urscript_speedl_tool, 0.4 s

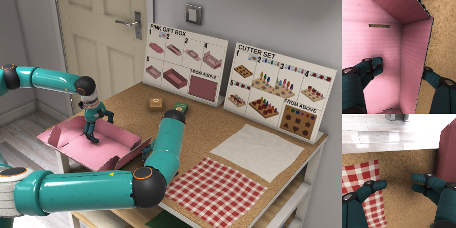R -44 845 1002, -23 96 19, -73 -29 62, 47, tips 0 -32 129, 12 31 131, -12 32 131. L -268 871 1263, 15 97 18, 62 -23 75, 68, tips 0 43 143, 12 -42 143, -12 -42 143. Base. Camera 897, 0 53 85, 100 0 0

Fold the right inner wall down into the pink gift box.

speedl(in_tool([0.000, 0.000, 0.000, 0.00, 0.00, 0.00]), a=5) # right
rq_move(160) # right
set_thumb([0.000, 0.000, 0.000]) # right
set_index([0.000, 0.000, 0.000]) # right
set_middle([0.000, 0.000, 0.000]) # right
speedl(in_tool([-0.001, 0.008, -0.015, 0.00, -0.01, -0.01]), a=5) # left
rq_move(103) # left
set_thumb([0.000, 0.000, 0.000]) # left
set_index([0.000, 0.011, 0.004]) # left
set_middle([0.000, 0.012, 0.003]) # left
set_base([0.000, 0.000, 0.000])
